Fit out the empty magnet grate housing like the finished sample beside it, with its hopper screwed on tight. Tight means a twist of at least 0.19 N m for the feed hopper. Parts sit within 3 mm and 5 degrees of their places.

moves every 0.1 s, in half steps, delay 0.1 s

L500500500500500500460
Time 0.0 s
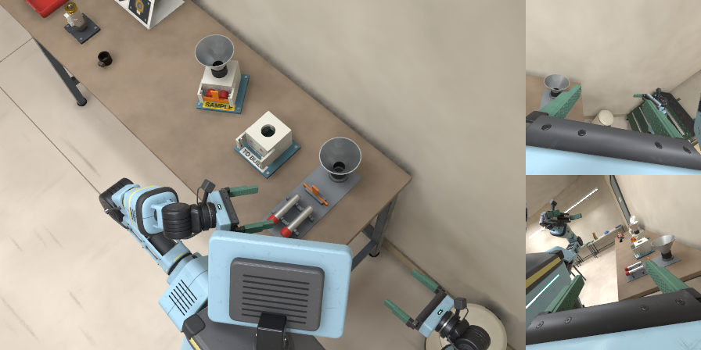C565 R554881343427507568567527569110e569937263 L470834382592529526534470411110e368866402

R505502493499502498500 L500500500500500500460
R513504484497506497500 L500500500500500500460
R526506465495510497500 L500500500500500500464
R539510447492516496500
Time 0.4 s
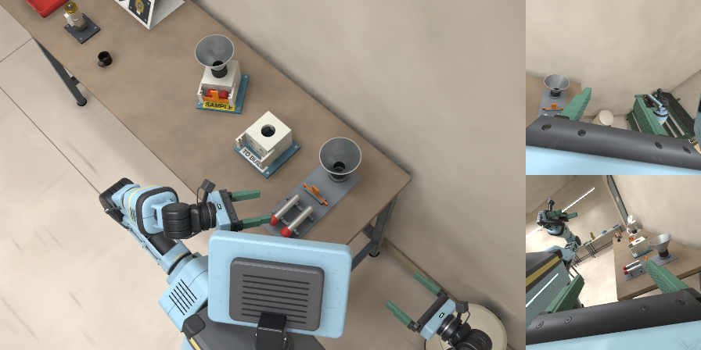C565 R555881340429509570570527567110e569937261 L470834382592529526534470411069e368866402

R552514431489522493500
R558516420488524492500
R560516416485524492500e502492415
R560518416485526492500e497490419
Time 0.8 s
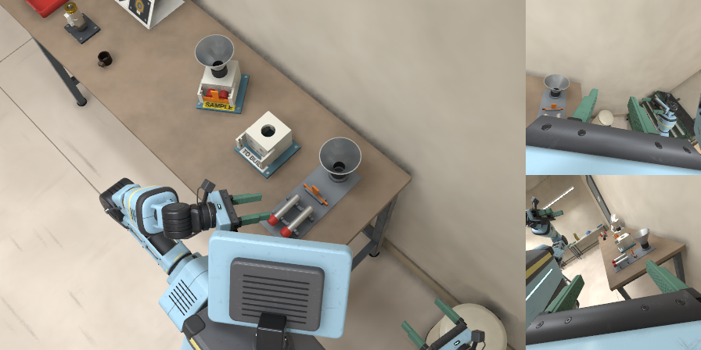C565 R567885324443518580581528551110e571936244 L470834382592529526534470411054e369866402

R561518417485526492500e495488419
R563516416485526492500e491486421
R558514420488524492500
R553514427488522492500
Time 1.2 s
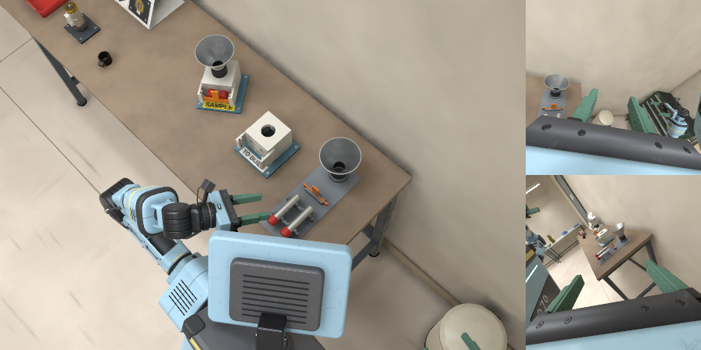C565 R581888306461530587591527531110e570934227 L470834382592528526534470411054e369866402

R542512441489516493500 L500500500
R528508461493512495500
R516506482
R506502495
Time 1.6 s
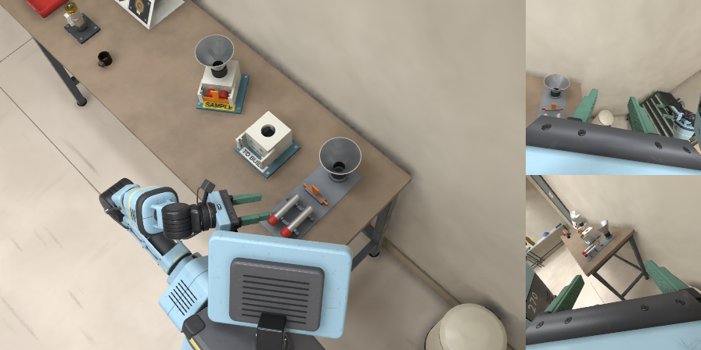C565 R589890295473537589595525519110e568931216 L470834382592529526534470411054e368866402

R502500499
R500500500
hold
B500501501
B500504503
B500508505
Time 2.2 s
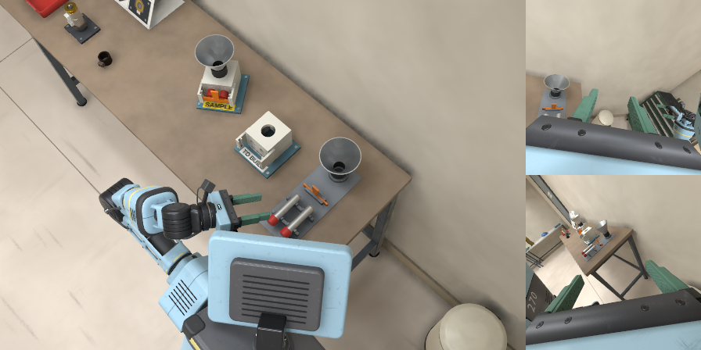C565 R589891295473537589595525519110e567931216 L470834382592529526535470411054e368866402

B499512508
B499516511
B499520513
B498523515
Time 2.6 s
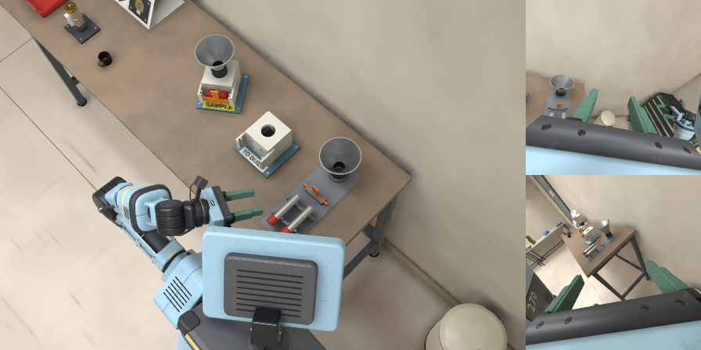C565 R586891301471537588595525521110e566931222 L464834386592529528537470412054e362866403

B498526517
B498529519
B498531521
B497533523
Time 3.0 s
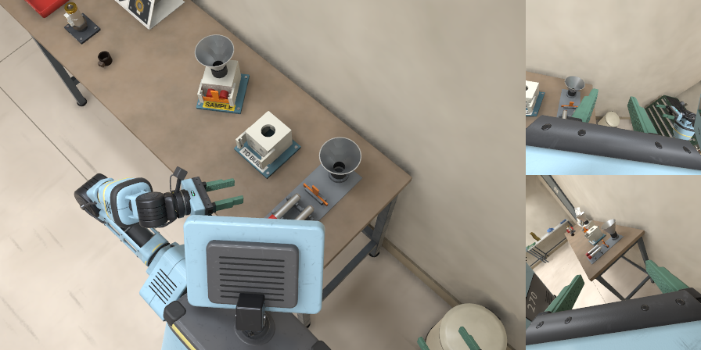C565 R577891316466537587593525526110e561931236 L451834394590529533541470414054e348866406

B497535524
B497537525
B498537525
B497538525
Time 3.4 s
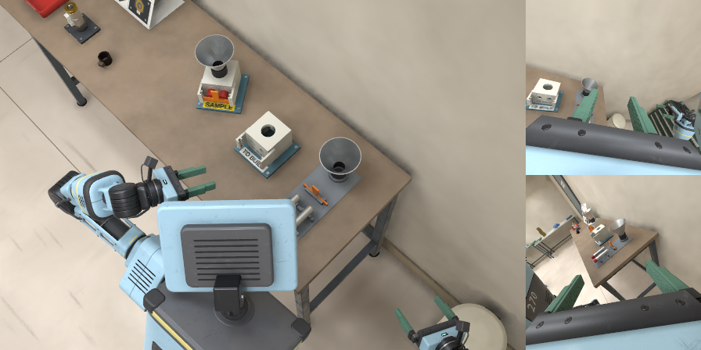C565 R563891335460537584591525533110e553931254 L432834404587529539547470417054e329866409

B497538525
B497537525
B497536525
B497535524
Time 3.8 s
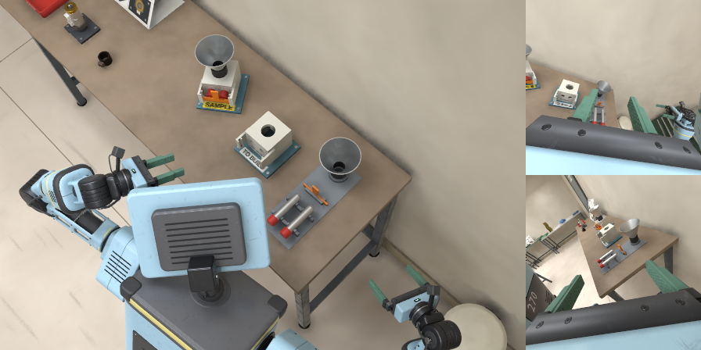C565 R547891355454537581588525539110e544931274 L411834414584529546553470421054e308866410

B498534523
B498532521
B498529520
B498526518
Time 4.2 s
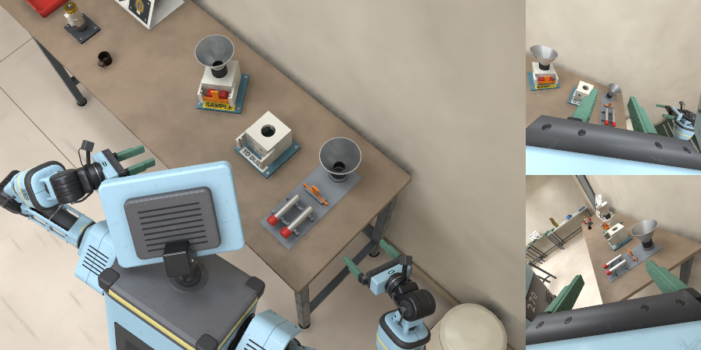C565 R531891372448537577585525546110e534931290 L392834421581529552559470425054e289866410

B499523516
B499520513
B499517511
B499513508
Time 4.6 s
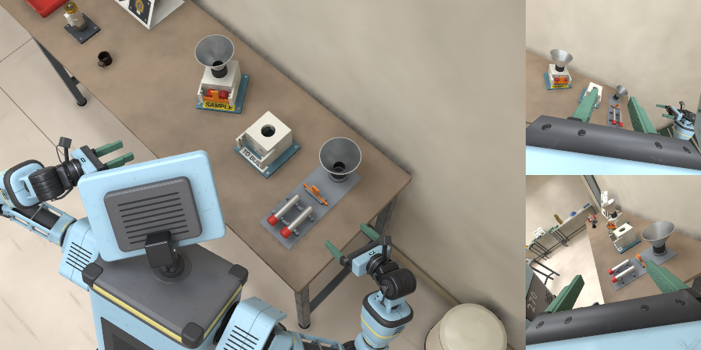C565 R520891383444537574583525550110e526931302 L378834425578529556563470428054e276866409

B499509506
B500505503
hold
hold
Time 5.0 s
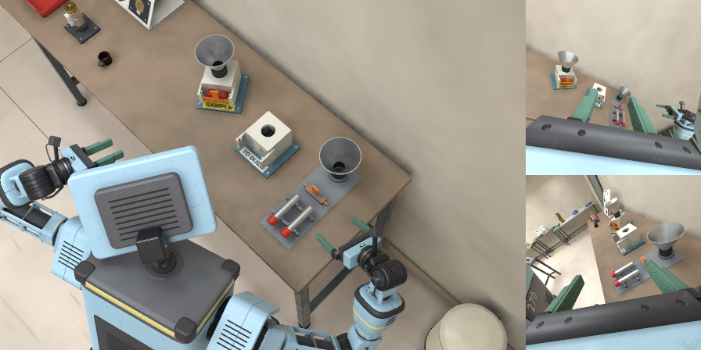C565 R515890387443537573582525551110e523931306 L372834427577528557564470429054e270866409

hold
hold
hold
hold
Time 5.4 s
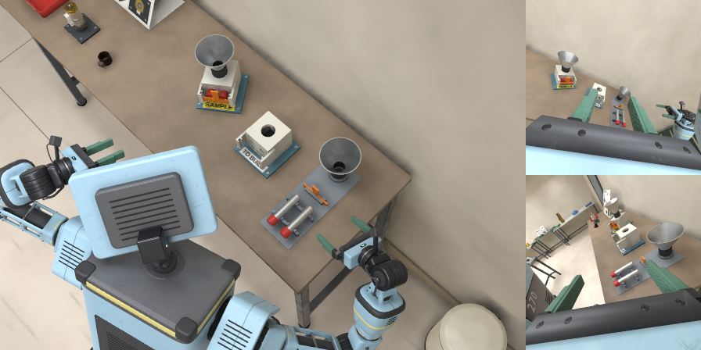C565 R515891387443537573582525551110e523931306 L372834427577529557564470429054e270866409

hold
hold
hold
L498502504499500498500
L498502510496498498500
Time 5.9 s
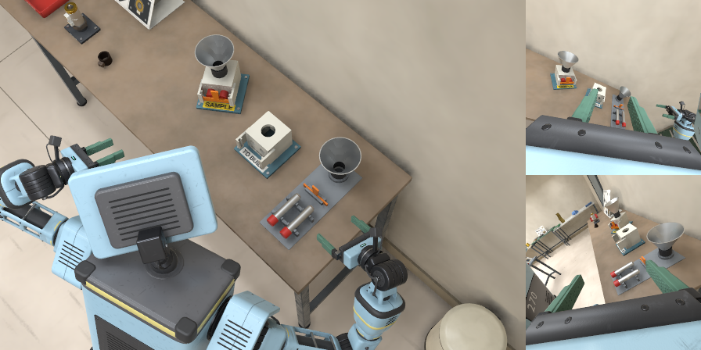C565 R515891387443537573582525551110e523931306 L372834427577528557564470429054e270866409

L497504518495498497500
L495506522492498494500
L495510528489498493500
L496512532488498492500
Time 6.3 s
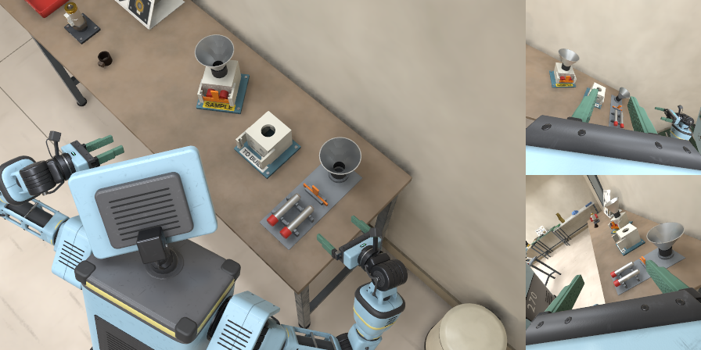C565 R515891387443537573582525551110e523931306 L371836431577529557564464432054e271869412

L498514535486498493500
L501518541484498493500
L503524544482496491500
Re500500500 L506528547482496491500e518542534
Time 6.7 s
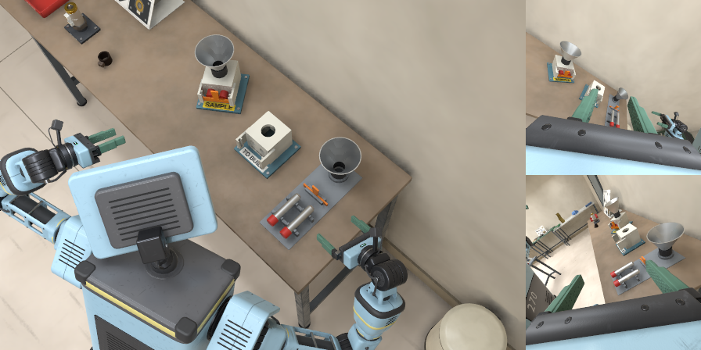C565 R515891387443537573582525551110e523931306 L371839439578531554562453437054e273875416

L511534548480498491500e526542541
L520540551478500492500e529548544
L527548551476500494500e532546541
L534550547476500496500e537544545
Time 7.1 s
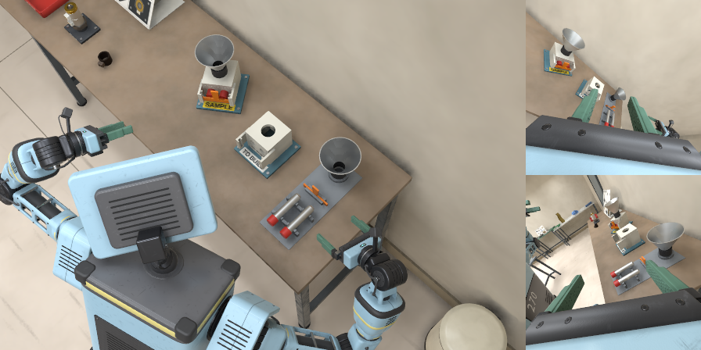C565 R515891387443537573582525551110e523931306 L374847450580534550559440446054e278884424

L543556542475502498500e547542547
L552560537476502499500e551542546
L563564531477504501500e556538545
L572566523480506504500e560536544
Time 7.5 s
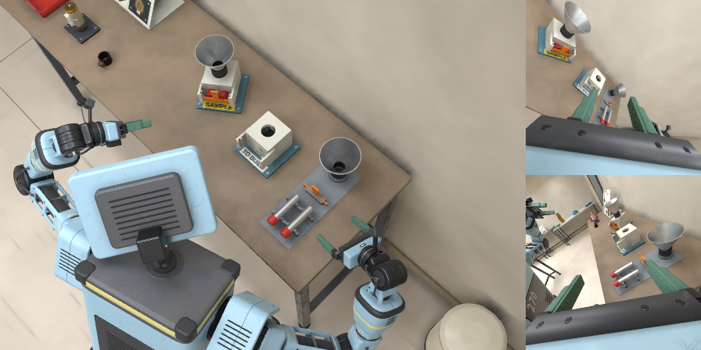C565 R515891388443537573582525551110e523931306 L384860460581541542558430458054e287894434

L580568514480506507500e568532544
L586568503482506510500
L592572491483508511500
L595572483486510514500
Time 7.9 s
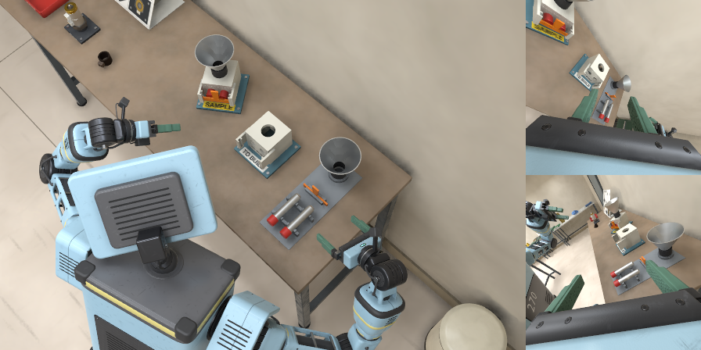C565 R515891388443537573582525551110e523931306 L402875462580552531560428466054e302901444

L596570475490510516500e585514533
L594570463493510516500e586506528
L594568453495512519500e586504525
L590568446500512521500e590500521
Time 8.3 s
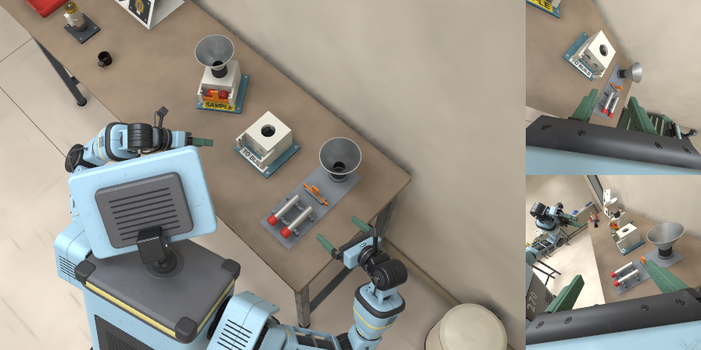C565 R515891388443537573582525551110e523931306 L424891456575563520566433466054e321905452

L585566442504510520500e588496515
L576566439507510520500e587494511
L570562437510512521500e586488506
L562560437514512520500e582486502
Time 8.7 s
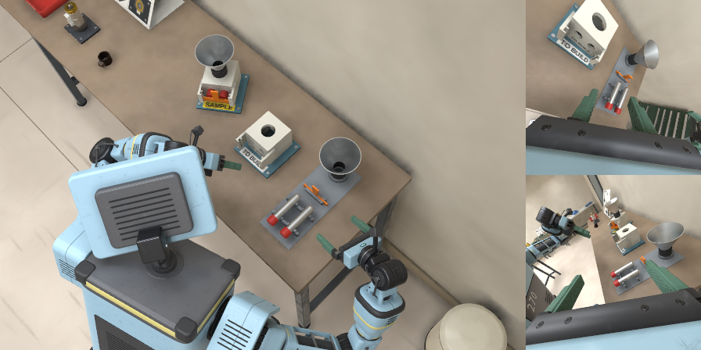C565 R515891388443537573582525551110e523931306 L442906443565574516573446458054e341904455

L554556439515510518500e580484499
L546554443517510517500e576482494
L540552445520510517500e575482490
L531548450523510515500e568480488
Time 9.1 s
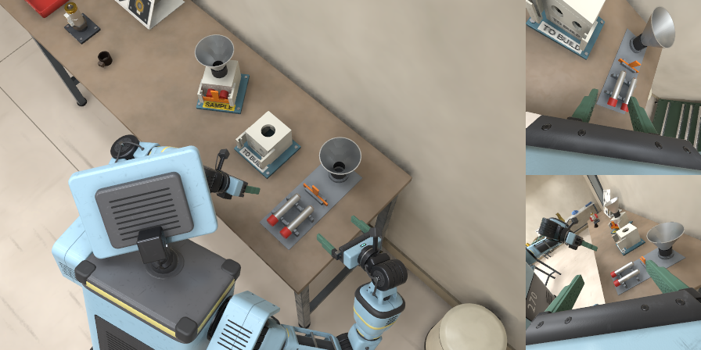C565 R515891387443537573582525551110e523931306 L454918430555581521576462447054e359901455

L527546457522508513500e559482487
L523542462520508512500e555480485
L519538466520508509500e550480485
L514534470519508507500e544484484
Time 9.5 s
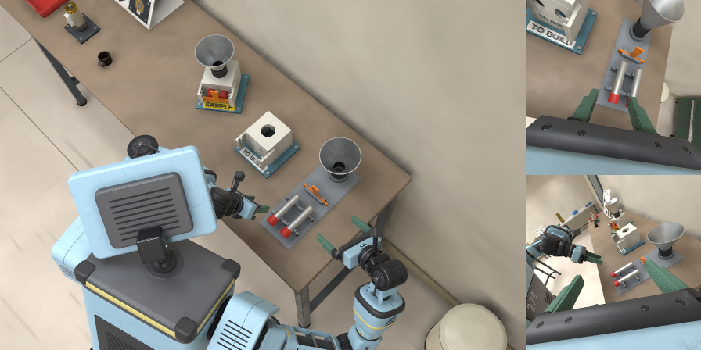C565 R515891387443537573582525551110e523931306 L460928421549582531575480437054e373896452

L511528475519506507500e541484484
L510524481518506506500e537486485
L507522484515506506500e529486488
L505518488511504504500e524490488
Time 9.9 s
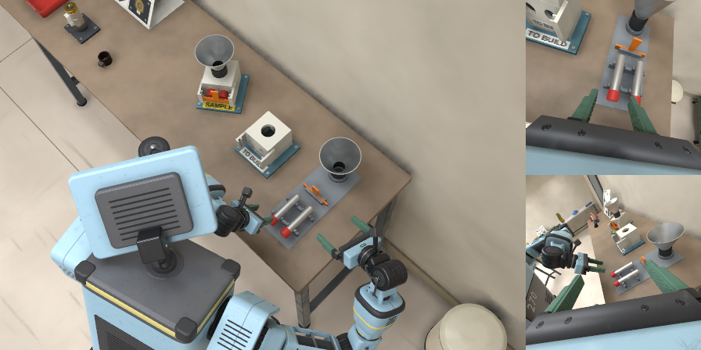C565 R515891387443537573582525551110e523931306 L462935416546579541572493431054e382893449

L504512492510504502500e518492490
L503510495508504501500e514496491
L502508496506502501500e509496495
hold
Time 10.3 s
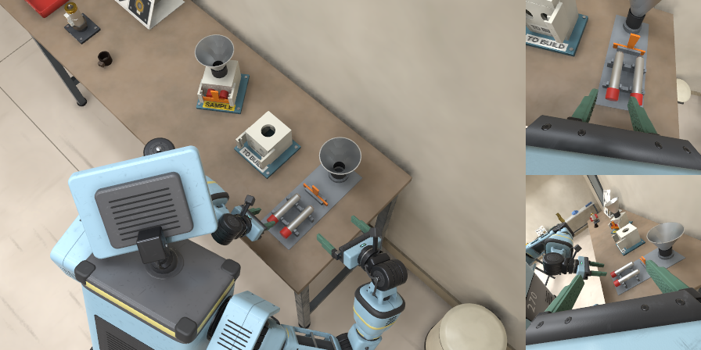C565 R515891387443537573582525551110e523931306 L463937414546577545571499429054e386891446

L500500500501500502500
L500500500
hold
hold
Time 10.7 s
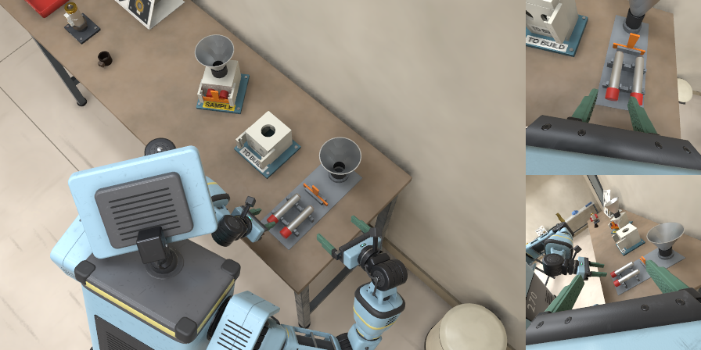C565 R515891387443537573582525551110e523931306 L463938414546576546571500429054e387890446

L501510502
L505522503
L511538507
L513550510499500498500
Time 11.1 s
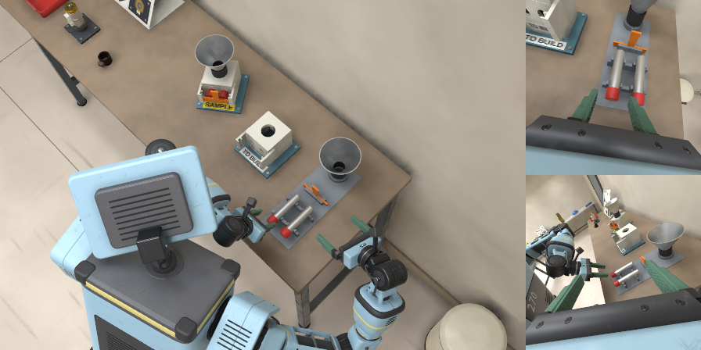C565 R515891387443537573582525551110e523931306 L464941415545577546571500429054e387892446

L515556511
L513550513
L511538509
L508526506
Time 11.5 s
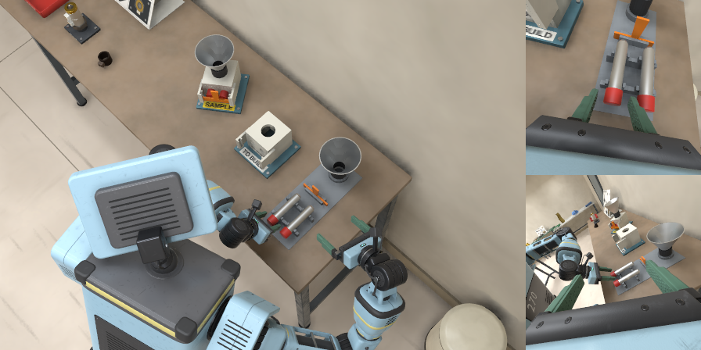C565 R515891388443537573582525551110e523931306 L467952417546577545571500429054e387898445

L504514502
hold
hold
L500500500500500500460
L500500500500500500460
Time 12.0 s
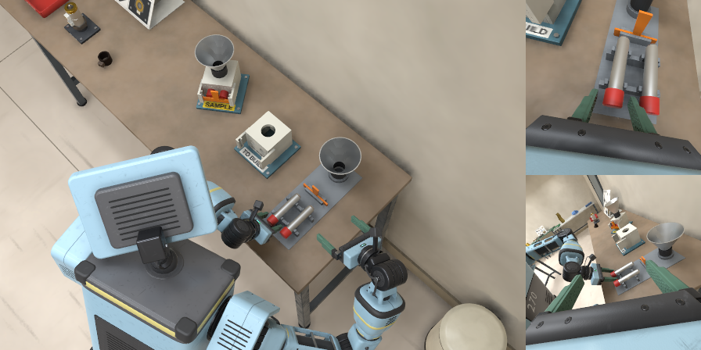C565 R515891387443537573582525551110e523931306 L468955418546577545571500429054e387900444

L500500500500500500460
L500500500500500500462
hold
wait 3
L500490500
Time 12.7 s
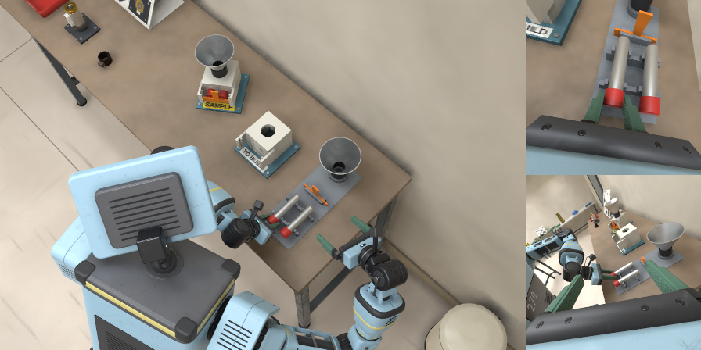C565 R515891387443537573582525551110e523931306 L468955418546577545571500429031e387901444

L500482500
L501468502
L497460503500500497500e498472507
L486450509495500491500
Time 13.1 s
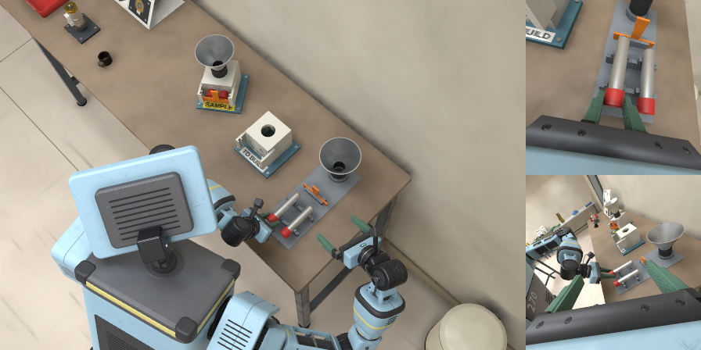C565 R515891388443537573582525551110e523931306 L468951418545577545571499429031e387899445

L474450516487500485500
L461468525481500480500
L453488531477498475500
L449498532474498472500
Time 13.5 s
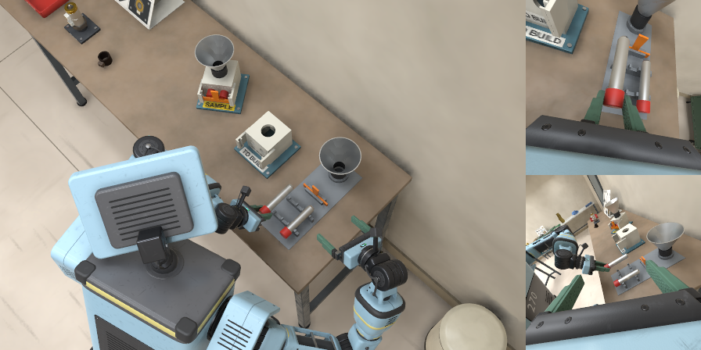C565 R515891387443537573582525551110e523931306 L461943422554576536570483430031e376896451

L450498531474500472500
L450498531474500472500e374522511
L449498532474500472500e374518501
L449496532474500472500e375516490
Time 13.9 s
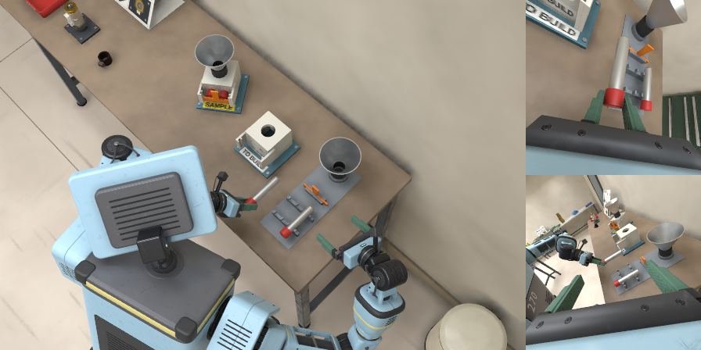C565 R515891388443537573582525551110e523931306 L450943429569569521563455437031e349902456

L449496532474500472500e380512481
L449496532474500472500e386506473
L449498532473498473500e396502469
L453496534473498473500e411494468
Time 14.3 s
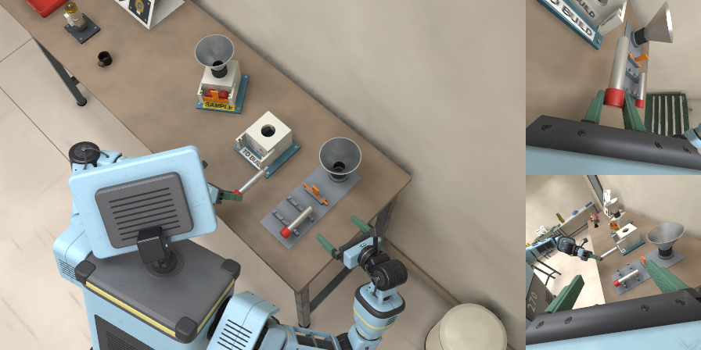C565 R515891388443537573582525551110e523931306 L439942436582556508551431449031e322904452

L456498534474500472500
L472500539474500472500
L489508543475500474500
L513510547479500475500
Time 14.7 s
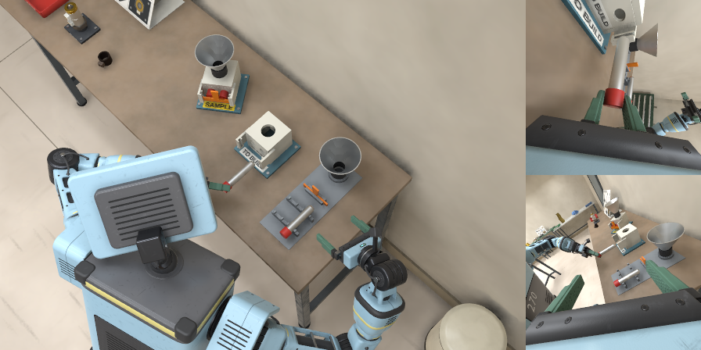C565 R515891387443537573582525551110e523931306 L431943444592539498536413465031e306902446

L529512544482498479500
L530510532487498485500
L519506520492500491500
L509500508
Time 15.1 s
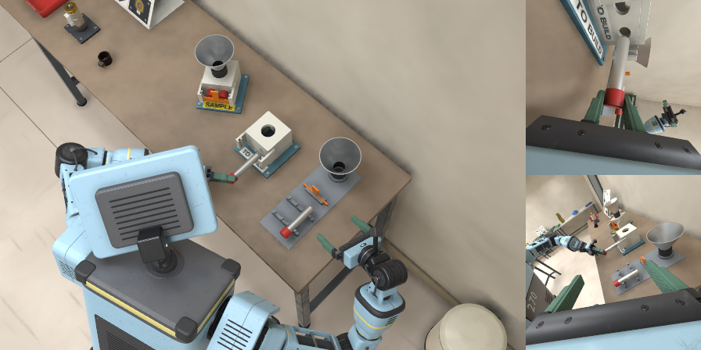C565 R515891388443537573582525551110e523931306 L436946453596526494524406476031e312900450

hold
hold
hold
L500498500500500497500
hold
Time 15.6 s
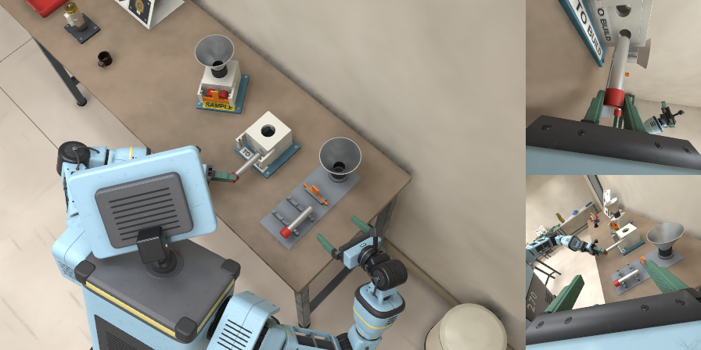C565 R515891388443537573582525551110e523931306 L436946453597525494523405477031e314899450

hold
L505500506
L513500513502500496500
L516498516
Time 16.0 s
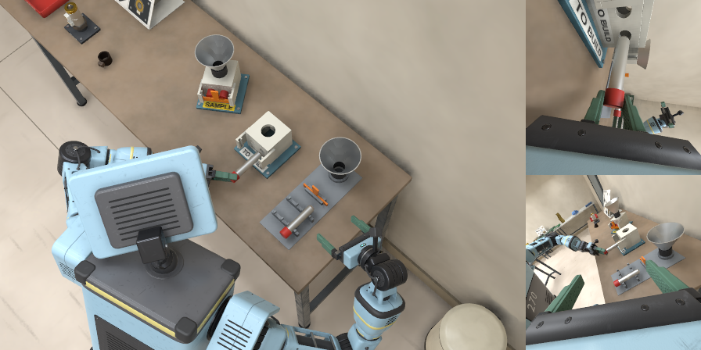C565 R515891387443537573582525551110e523931306 L437946454597525494523405477031e315900451

L517498517
L522498523
L531498531
L541498539
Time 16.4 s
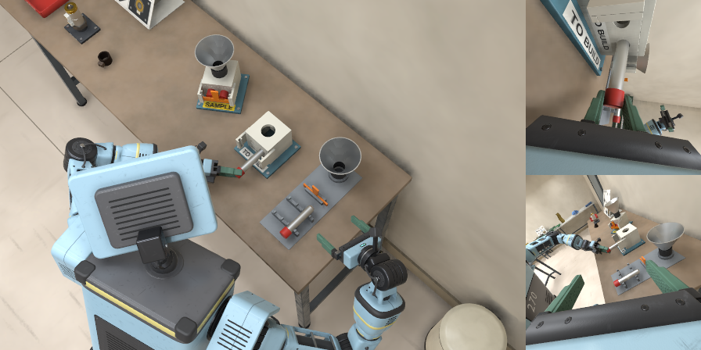C565 R515891388443537573582525551110e523931306 L442946459597524494522405477031e320898453

L546500545e557488515
L545500548e558488514
L543498545e559488511
L535500536e546492506
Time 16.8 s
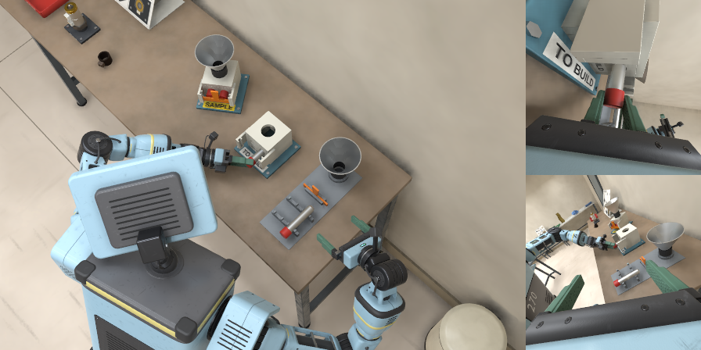C565 R515891388443537573582525551110e523931306 L452946468597523494521405477031e332895456

L525500526e534496503
L517500517e523500502
L513500515e517500502
L512500514e516500500
